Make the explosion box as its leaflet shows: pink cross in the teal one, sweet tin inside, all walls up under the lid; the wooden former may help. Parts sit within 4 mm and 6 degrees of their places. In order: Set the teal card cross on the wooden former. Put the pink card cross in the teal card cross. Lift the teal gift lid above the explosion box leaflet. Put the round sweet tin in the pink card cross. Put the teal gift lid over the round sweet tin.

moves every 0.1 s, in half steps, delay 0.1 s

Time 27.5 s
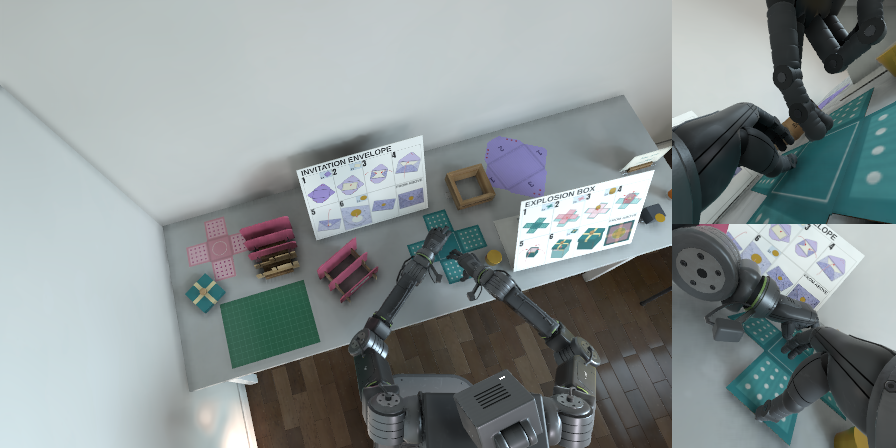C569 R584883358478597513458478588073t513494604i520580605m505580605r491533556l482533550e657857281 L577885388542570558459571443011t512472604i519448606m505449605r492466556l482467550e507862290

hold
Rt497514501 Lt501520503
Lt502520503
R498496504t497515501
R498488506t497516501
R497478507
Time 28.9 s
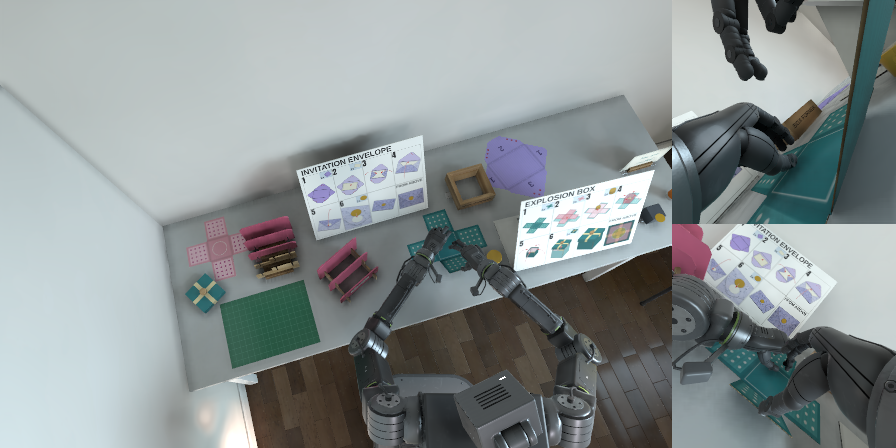C569 R582865364472592526461464585064t512503605i520580605m505580605r491533556l482533550e657854284 L577885388542570558459571443010t512472604i519448606m505449605r492466556l482467550e507861290

R489468543518502508500t498512500
R489476543516502509500t499508500 Lt502521502
R491484531512502507500t500501500
R495490517t501496500
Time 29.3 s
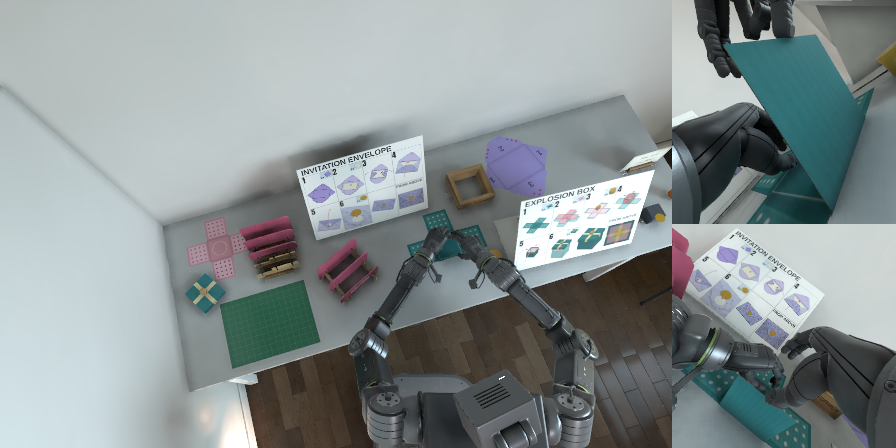C569 R580862371468589533464456582056t511511605i520580605m505580605r491533556l482533550e655853287 L577885388542570558459571443010t513471604i519448606m505449605r492466556l482467550e507862290

Rt501491500
Rt502489499
Rt501490499
Rt501492499
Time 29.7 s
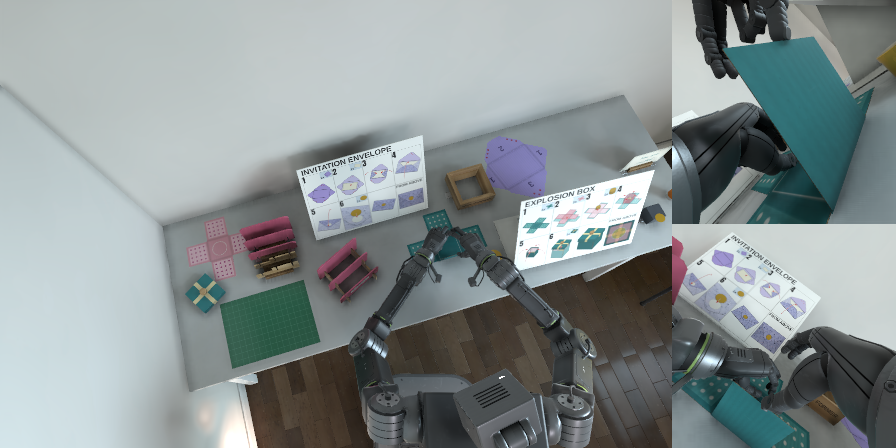C569 R580861371468588534464455582067t512500605i520580605m505580605r491533556l482533550e655854287 L577885388542570558459571443010t512471604i519448606m505449605r492466556l482467550e507862290

Rt501494499
hold
Lt501522502
hold
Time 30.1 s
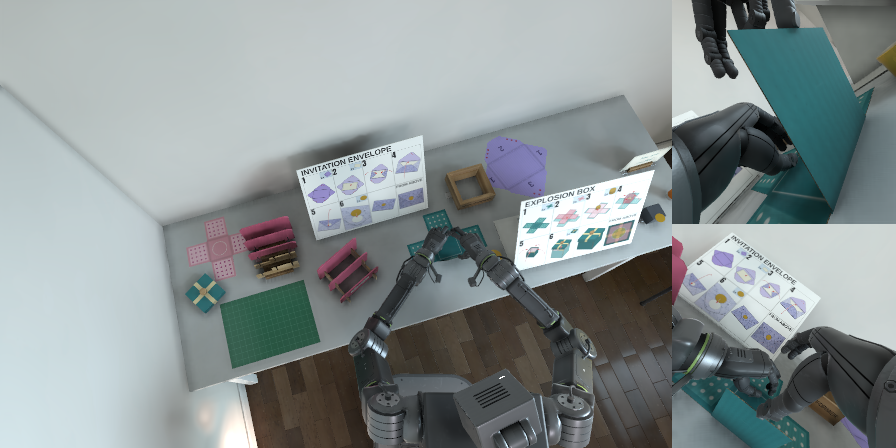C569 R580861371468588534464455582071t513496604i520580605m505580605r491533556l482533550e655854287 L577885388542570558459571443010t512472604i519448606m505449605r492466556l482467550e507862290

hold
R502494496502500501500t500501501 Lt501522501
R503486493504500502500
R504478484t499502501
R505476476
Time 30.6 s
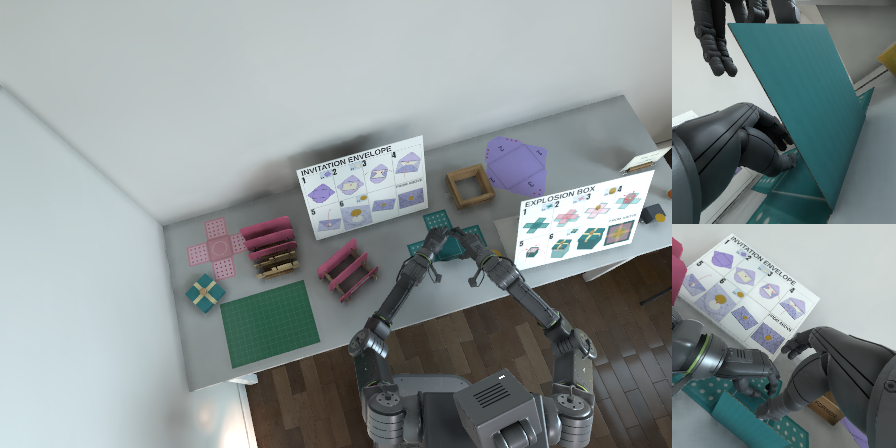C569 R581859370467588535464454581071t513496605i520580605m505580605r491533556l482533550e655854286 L577885388542570558459571443011t512472603i519448606m505449605r492466556l482467550e507862290

R505482478
Rt500501500
Lt501521503
hold
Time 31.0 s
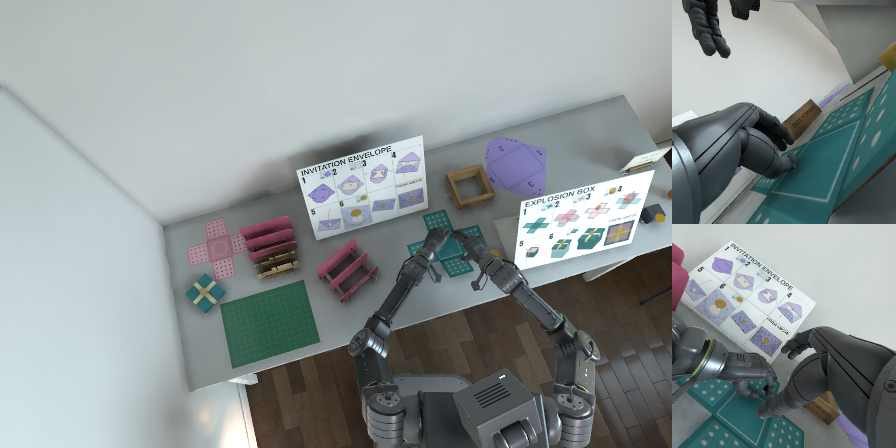C569 R582857368467588535464454581069t513498605i520580605m505580605r491533556l482533550e657854285 L577885388542570558459571443011t512472603i519448606m505449605r492466556l482467550e507862290

hold
R503516477505508493500t500503500i500494500m500495500
R508532454510516487500
R512546434516524478500i500494500m500495500
R515552428517528475500t500503499i500494500m500495500 Lt501521503
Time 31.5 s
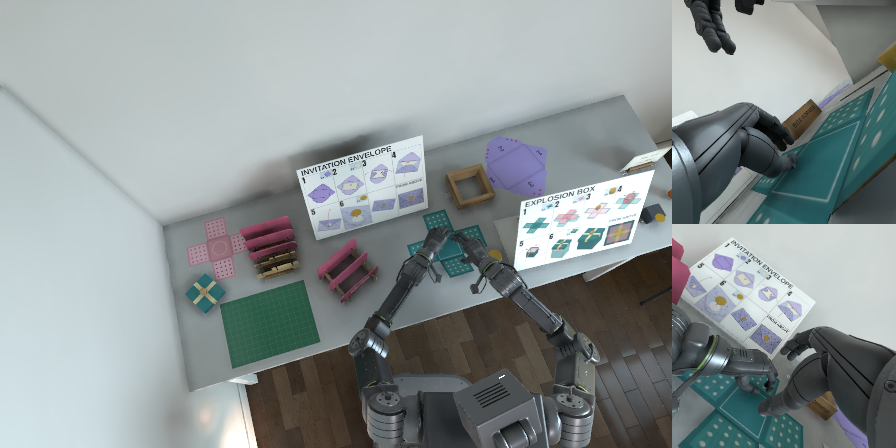C569 R583861362475588541467452581061t513501605i520574605m505576605r491533556l482533550e656858279 L577885388542570558459571443011t512472603i519448606m505449605r492466556l482467550e507862289

R516562431518530473500i500494500m500495500
R513568436520530474500t500504500i500494500m500495500 Lt501520503
R509570452519528475500t500506500i500494500m500495500
R502566468516526476500t500506500i500495500m500495500
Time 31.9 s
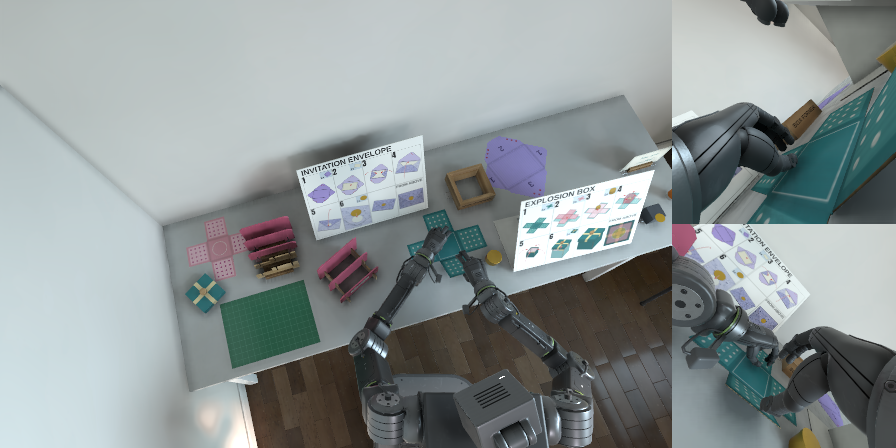C569 R586870353493585552473448581052t513504604i520568605m505570605r491533556l482533550e653867266 L577885388542570558459571443011t512472604i519448606m505449605r492466556l482467550e507862290

R500552489512522481500t500505500i500495500m500495500
R495538502511518485500t500505500i500495500m500495500
R494522515508510490500t500505500i500496500m500495500e475510503
R494514519506506496500t500505500i500496500m500495500e483504510
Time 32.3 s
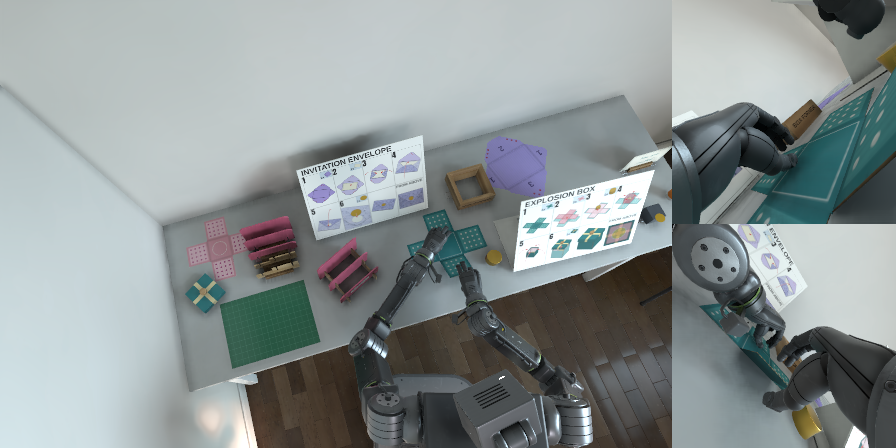C569 R586879352509580559477444580038t513511604i520561605m505563605r491533556l482533550e646871261 L577885388542570558459571443010t512472604i519448606m505449605r492466556l482467550e507862290

R493508521506502500500t500504500i500496500m500495500
R495506517506500500500t500504500i500496500m500495500 Lt501521502
R496504514506500500500t500504500i500496500m500495500
R497500507506500500500t500505500i500496500m500495500
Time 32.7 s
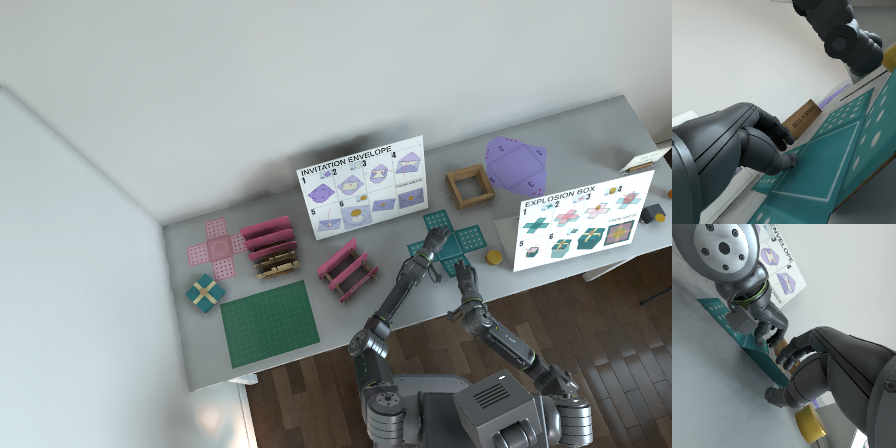C569 R585880355510578561478441578028t513516604i520557605m505557605r491533556l482533550e644872262 L577885388542570558459571443010t512472604i519448606m505449605r492466556l482467550e507862290

R498496506506500502500t500505500i500496500m500495500
R499494502506500502500t500505500i500496500m500495500
R499494502506500502500t500505500i500496500m500495500
R500494500506500502500t500505500i500496500m500495500
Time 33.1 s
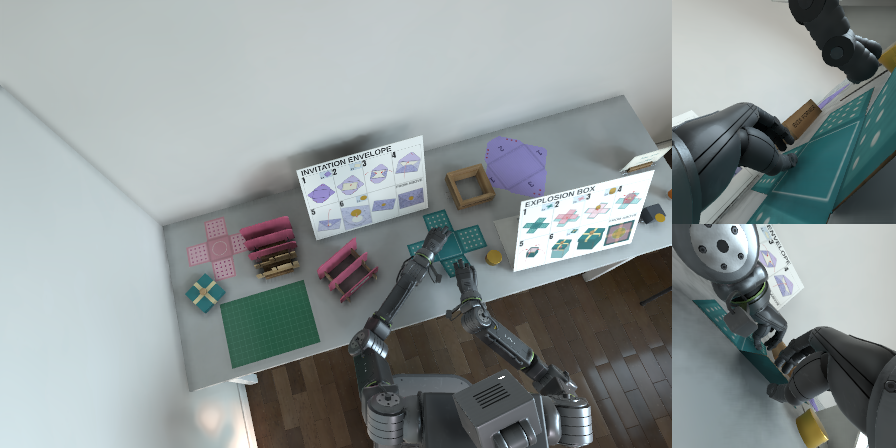C569 R585879356509576564479439576017t513522604i520552605m505551605r491533556l482533550e644872262 L577885388542570558459571443010t512471604i519448606m505449605r492466556l482467550e507862290

R500494500506500500500t500505500i500496500m500495500
R500494500506500500500t500505500i500496500m500495500 Lt500522502
R502496496t500505500i500496500m500495500
R502498494t500505500i500495500m500495500
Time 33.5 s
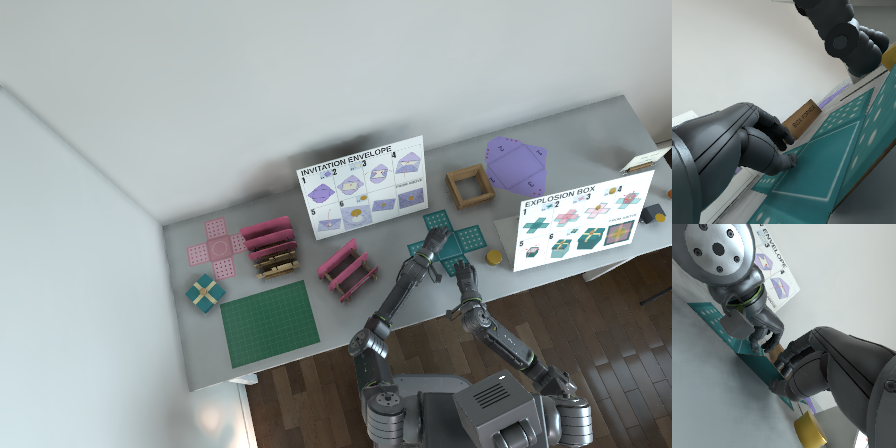C569 R585879356509574566479436574007t513527605i520548605m505546606r491533556l482533550e644872261 L577885388542570558459571443010t512472604i519448606m505449605r492466556l482467550e507862290

R505500493t500505500i500495500
Rt500505500i500496500
R501500498t500505500
Rt500507497i499496498m500495497r500500499
